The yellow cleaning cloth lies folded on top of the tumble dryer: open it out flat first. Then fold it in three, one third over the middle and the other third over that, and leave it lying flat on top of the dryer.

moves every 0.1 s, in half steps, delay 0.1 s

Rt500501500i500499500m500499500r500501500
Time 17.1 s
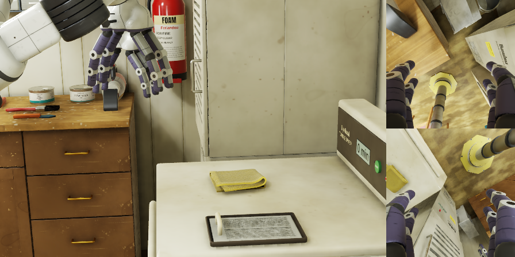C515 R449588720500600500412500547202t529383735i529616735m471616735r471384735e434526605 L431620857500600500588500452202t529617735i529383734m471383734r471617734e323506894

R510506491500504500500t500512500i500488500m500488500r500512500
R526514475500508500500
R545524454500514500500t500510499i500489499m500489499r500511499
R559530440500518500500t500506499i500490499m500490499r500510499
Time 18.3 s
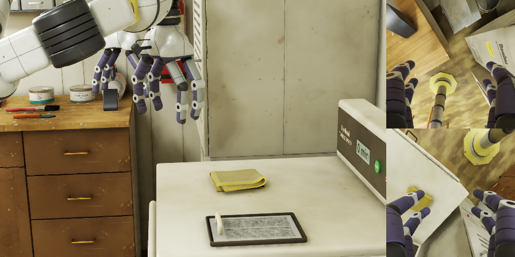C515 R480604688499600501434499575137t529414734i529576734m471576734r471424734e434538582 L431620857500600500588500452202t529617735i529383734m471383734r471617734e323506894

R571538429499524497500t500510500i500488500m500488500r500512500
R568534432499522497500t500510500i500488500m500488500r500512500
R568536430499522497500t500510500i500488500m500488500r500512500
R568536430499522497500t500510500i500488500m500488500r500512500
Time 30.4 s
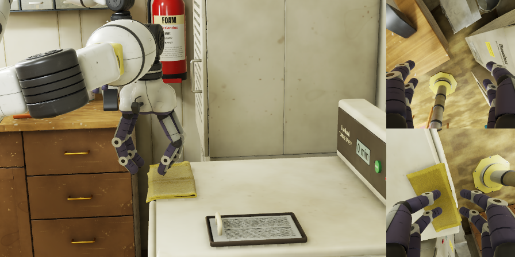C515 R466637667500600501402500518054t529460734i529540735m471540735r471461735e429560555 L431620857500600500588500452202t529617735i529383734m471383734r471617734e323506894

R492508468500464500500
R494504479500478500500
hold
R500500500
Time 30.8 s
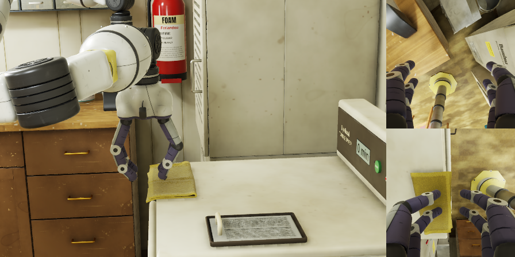C515 R464638661500600501400500494054t529460734i529540735m471540735r471461735e426562549 L431620857500600500588500452202t529617735i529383734m471383734r471617734e323506894

hold
R501502498499502497500
R501502496499500485500
R501502492502500471500
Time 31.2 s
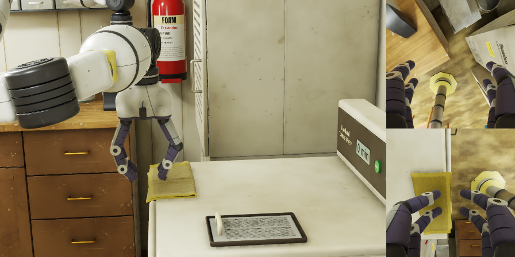C515 R465638661501600500400501495054t529460734i529540735m471540735r471461735e426562549 L431620857500600500588500452202t529617735i529383734m471383734r471617734e323506894

R499502489502500463500
R500504487503502461500e472492465
R501504490500502462500e476490471
R501504490500500462500
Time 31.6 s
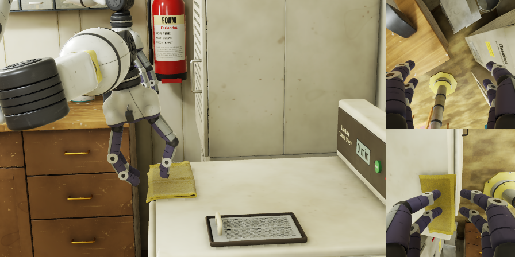C515 R466639659524597501403524495054t529460734i529540735m471540735r471460735e421561543 L431620857500600500588500452202t529617735i529383734m471383734r471617734e323506895

R499506491502500463500
R501508492502500465500
R503516492501500473500
R504524495501500484500
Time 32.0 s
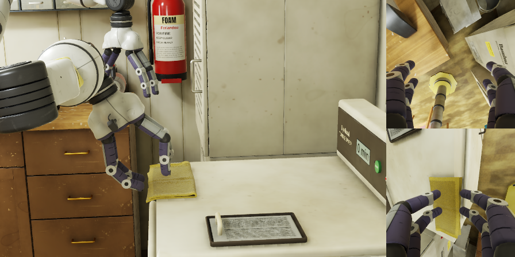C515 R467639657550587502413550496054t529460734i529540735m471540735r471460735e418562538 L431620857500600500588500452202t529617735i529383734m471383734r471617734e323506895

R503526497
R501522498
R500520500
R500518500
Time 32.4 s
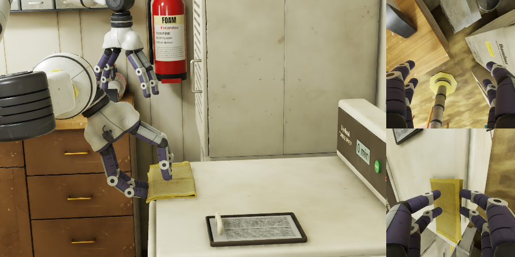C515 R468644656556583502417556496054t529460734i529540735m471540735r471460735e417566537 L431620857500600500588500452202t529617735i529383734m471383734r471617734e323506894

R503516499e501500503
R504514499
R504512499
R504510499
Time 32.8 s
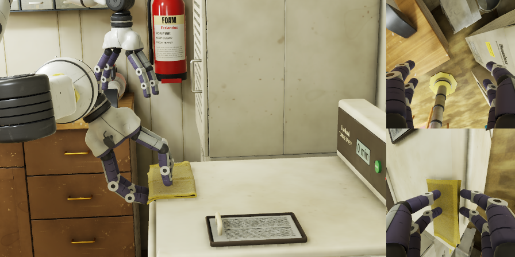C515 R469647656556583502417556496054t529460734i529540735m471540735r471460735e418567537 L431620857500600500588500452202t529617735i529383734m471383734r471617734e323505894

R506508500
R508508501500498500500
R510506501
R511504499
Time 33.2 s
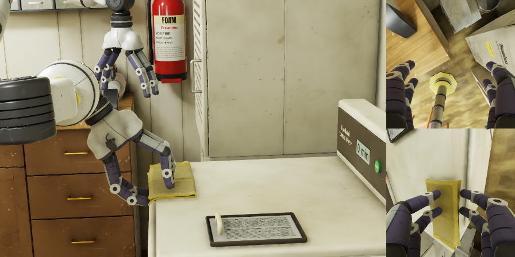C515 R470649656556583502417556496054t529460734i529540735m471540735r471460735e418568537 L431620857500600500588500452202t529617735i529383734m471383734r471617734e323505894

R506498500
R502494501
R498488499
R497484501500502500500
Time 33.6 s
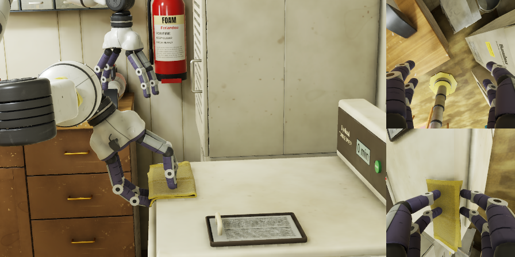C515 R471649656556583502417556496054t529460734i529540735m471540735r471460735e418568537 L431620857500600500588500452202t529617735i529383734m471383734r471617734e323505894

R497488501
hold
hold
hold
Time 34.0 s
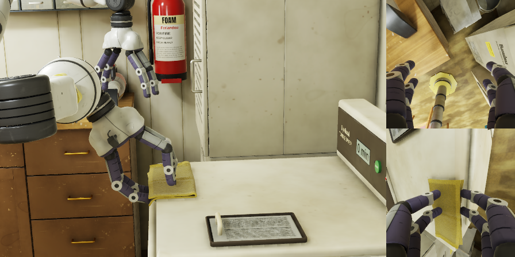C515 R471647656556583502417556496054t529460734i529540735m471540735r471460735e418567537 L431620857500600500588500452202t529617735i529383734m471383734r471617734e323505894

R496498499499500502500t500501500i500497499m500498499r500502499
R494494500500500506500t500504499i500493498m500493498r500507498
R496490499499500515500t500504500i500495500m500495500r500505500
R500490500499500521500t500509501i500496501
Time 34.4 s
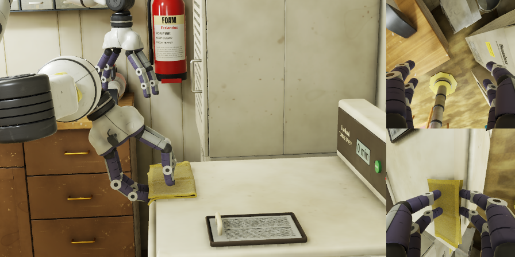C515 R470646656553585502415553496048t529462734i529536734m471536733r471464733e418567537 L431620857500600500588500452202t529617735i529383734m471383734r471617734e323506894

R504490501499500523500t500503501i500497501m500498501r500503501
R504490501499500523500t500504500i500495500m500496500r500504500
R506490500499500523500t500505500i500494500m500495500r500505500e506486508
R506490500499502523500i500495500m500490500r500505500e507484511
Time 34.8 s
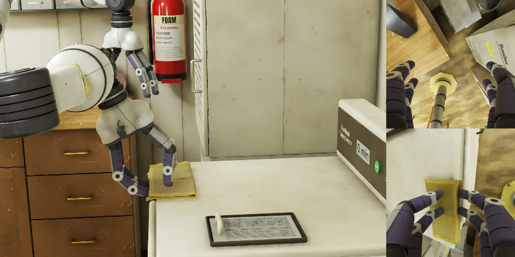C515 R470645656539592501408539496038t529468735i529531735m471532734r471468734e419565539 L431620857500600500588500452202t529617735i529383734m471383734r471617734e323505894

R508492501499502521500t500505500i500495500m500496500r500504500
R508492501499500521500t500505500i500495500m500491500r500510500
R509492499499500521500t500505500i500495500m500495500r500504500
R509494499500500519500t500505500i500495500m500490500r500509500
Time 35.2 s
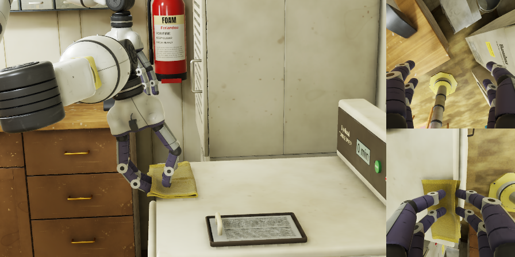C515 R471643656524597500403524496024t529475735i529525735m471524735r471476734e420563541 L431620857500600500588500452202t529617735i529383734m471383734r471617734e323506894

R506496500499500515500t500505500i500495500m500495500r500505500
R504498501500500513500t500505500i500495500m500495500
R504500501499500510500t500505500i500495500m500495500r500505500
R506500500499500508500t500505500i500495500m500495500r500505500
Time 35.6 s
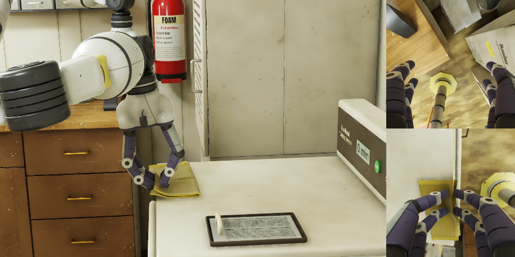C515 R471642656512599500401512496012t529482735i529519735m471517735r471482734e422563544 L431620857500600500588500452202t529617735i529383734m471383734r471617734e323506894

R506500500t500505500i500494500m500495500r500505500
R504498499t500505500i500494500m500495500r500505500
R506498500499502504500t500505500i500494500m500494500r500506500
R511494499500502513500t500506499i500493499m500493499r500507499
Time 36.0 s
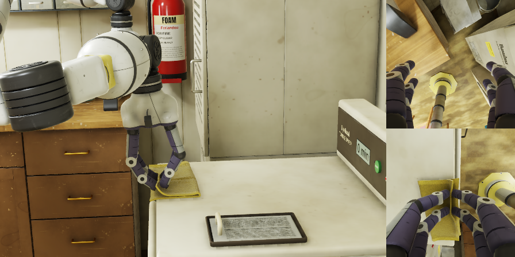C515 R472642656509600500401509496003t529486735i529515736m471513736r471485736e424563546 L431620857500600500588500452202t529617735i529383734m471383734r471617734e323506894

R516490501500500519500t500502499i500497499m500497499r500504499
R518486502499500521500t500506498i500492497m500491497r500508497
R512488502t500509496i500488495m500487494r500512495
R504496501499500504500t500510496i500486494m500485494r500514494
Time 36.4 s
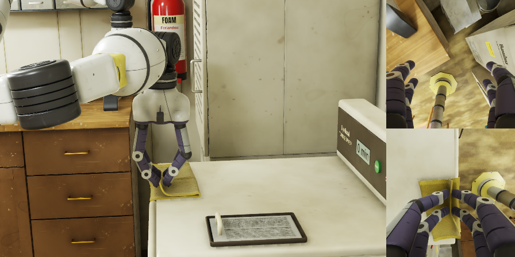C515 R475640656496600500400496496002t529487736i529514736m471513737r471486736e426563550 L431620857500600500588500452202t529617735i529383734m471383734r471617734e323506894

Rt500510496
hold
R504498501499500502500
R516492501499500515500
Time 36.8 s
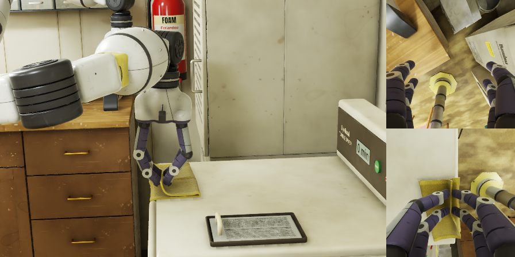C515 R475640656495600499400495496001t529487736i529514736m471513736r471486736e427563551 L431620857500600500588500452202t529617735i529383734m471383734r471617734e323506894

R532488500498500529500
R546486501498500537500e539500571
R554488502498500537500
R575490504498500529500e543490595
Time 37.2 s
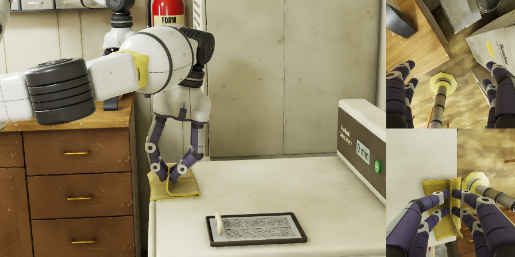C515 R481637657475597499403475496001t529487736i529514736m471513736r471486736e432564559 L431620857500600500588500452202t529617735i529383734m471383734r471617734e323505894

R594496505498500518500e538480600
R602498505497500501500e528478586
R600500505497500484500
R600504505497500472500
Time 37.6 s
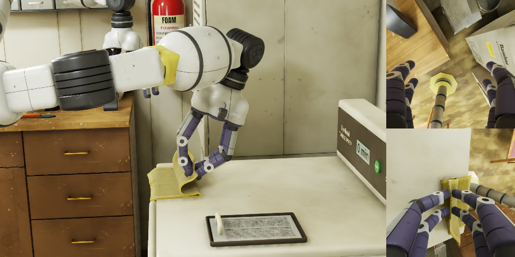C515 R499636658462593500407462496001t529488735i529514736m471513736r471486736e440562579 L431621857500600501588501452202t529617735i529383734m471383734r471617734e323505894

R601508503498500468500
R598516504498498468500
R588524503498500468500
R571530503500500470500
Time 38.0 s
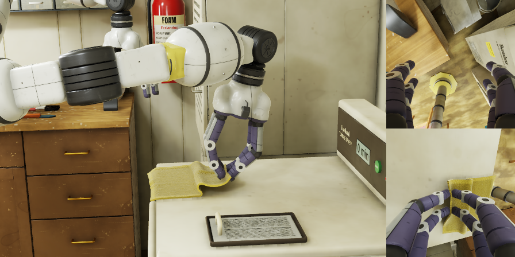C515 R520638658479598499402479496001t529488736i529514736m471513736r471486736e443562588 L431620857500600500588500452202t529617735i529383734m471383734r471617734e323505894

R552530501500500475500t500509496m500486494
R530520500501500479500t500501498i500495497m500495496r500504497
R513508498501500484500t500486499i500511498m500512498r500488498
R505498498501500484500t500479499i500522499m500523499r500478499
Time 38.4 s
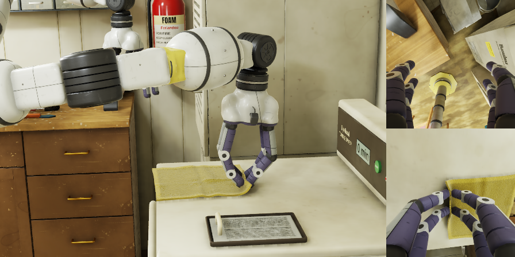C515 R529643659493600499400492496002t529486735i529514735m471514735r471486735e443563588 L431621857500600500588500452202t529617735i529383734m471383734r471617734e323506894

R506496500501500485500t500477500i500524500m500525500r500476500
R508494501502500488500t500487500m500516500r500485501
R510490501501500490500i500506500m500506500r500494500
R509490499
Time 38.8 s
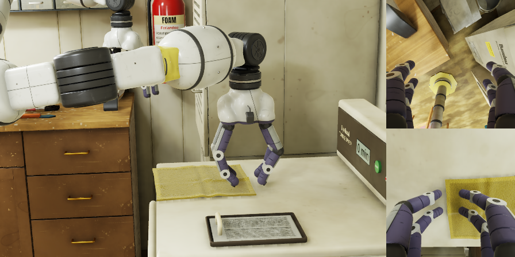C515 R531642659502600500400502496049t529462735i529537734m471537735r471463735e441561582 L431620857500600500588500452202t529617735i529383734m471383734r471617734e323506894

R503496499
hold
hold
R506480500
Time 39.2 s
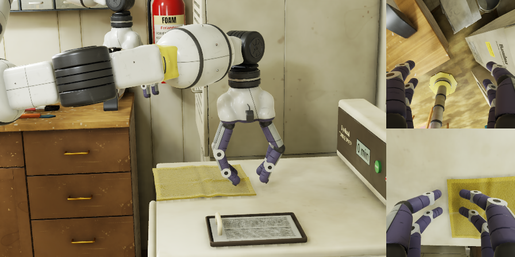C515 R532642659504600500400504496050t529462735i529538734m471538735r471462735e441561581 L431620857500600500588500452202t529617735i529383734m471383734r471617734e323506894

R508458501501500503500
R487442502501500504500
R451446500501500504500
R424464506499500504500e478468459
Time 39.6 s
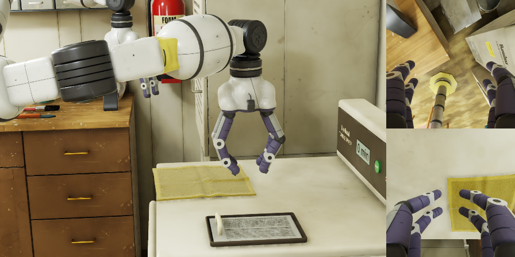C515 R530633659501600500400501496050t529462735i529538734m471538735r471462735e440558582 L431621857500600500588500452202t529617735i529383734m471383734r471617734e323506894

R409484513
R400506521
R400514521
R401516519
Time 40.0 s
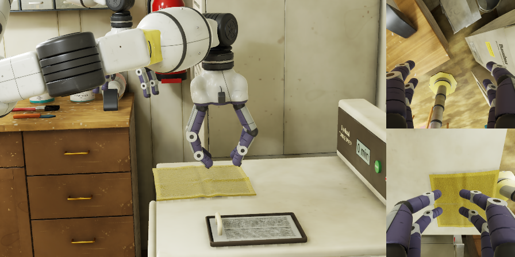C515 R512631662503600499400503496050t529462735i529538734m471538735r471462735e436553572 L431621857500600500588500452202t529617735i529383734m471383734r471617734e323506894

R402514521
R401516523
R402516521
R404514520e490500480
